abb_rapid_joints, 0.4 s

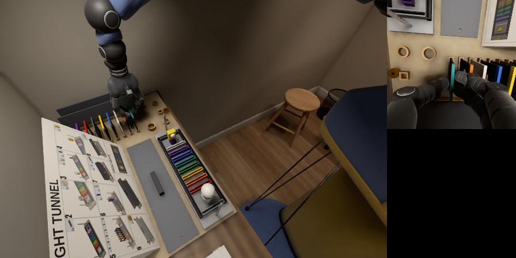R joints 103 58 -123 101 -64 1 109, 741 -474 116, 6 2 -100, 92 38 6, 8, tips 0 -16 176, 15 15 178, -15 15 178. Torso joints 835. Base. Camera 549 94 663, -9 -62 -78, -99 13 1
MoveAbsJ [102.7,58.4,-122.8,100.6,-64.0,1.1,108.7], vmax, fine, tool0;
g_MoveTo 8.3;
Set_thumb [0.0,-16.0,176.3];
Set_index [15.2,14.9,178.3];
Set_middle [-15.2,14.7,178.0];
Set_torso [834.5];
Set_base [0.0,0.0,0.0];

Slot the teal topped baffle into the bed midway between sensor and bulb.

MoveAbsJ [102.6,58.5,-122.8,100.5,-63.9,1.0,108.6], vmax, fine, tool0;
g_MoveTo 0.0;
Set_thumb [0.0,-12.0,176.3];
Set_index [15.2,9.9,178.3];
Set_middle [-15.2,9.7,178.0];
